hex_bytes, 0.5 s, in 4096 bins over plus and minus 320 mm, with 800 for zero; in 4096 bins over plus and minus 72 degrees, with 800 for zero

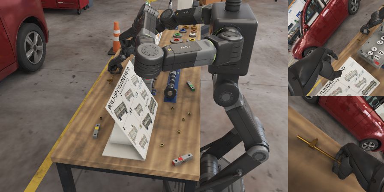R -206 862 1586, 0 100 0, -98 0 17, 0, tips 18 36 105, 19 54 107, 7 43 67, -10 40 60, -21 39 54. L -74 522 1184, 0 100 0, 89 0 -46, 25, tips 14 -20 124, 21 -75 125, 6 -45 63, -10 -43 56, -22 -42 51. Base. Camera 860, -1 55 84, 100 1 0

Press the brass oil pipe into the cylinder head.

801802719800800800FFF8058068028057F57FF8008077EE8008067F57FD8077F88027FF800800800800BE6800800800800800800800800800800800800800800800800800800
